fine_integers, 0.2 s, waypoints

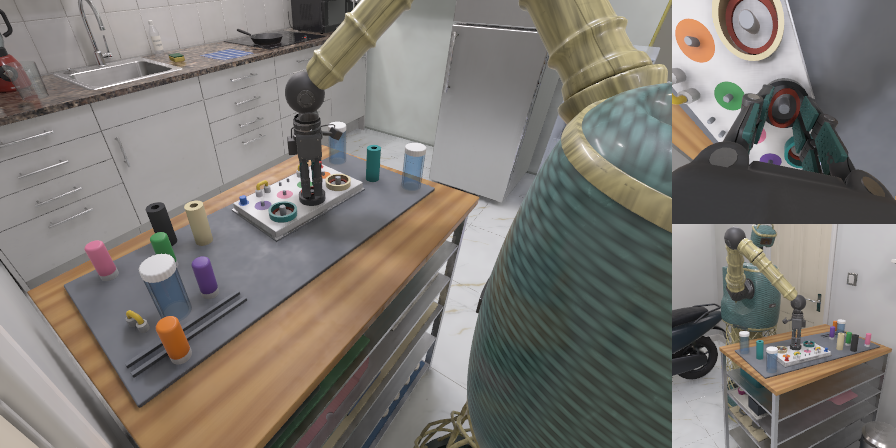R 684 -213 78, 0 0 -100, -68 73 0, 38. Base. Camera 168 403 546, 47 -65 -60, -82 -57 -2
68394,-21276,7753,11524,-29204,-1,3759,0,0,0

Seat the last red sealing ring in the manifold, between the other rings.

68418,-21254,7733,11527,-29215,-2,6247,-8,2,-4
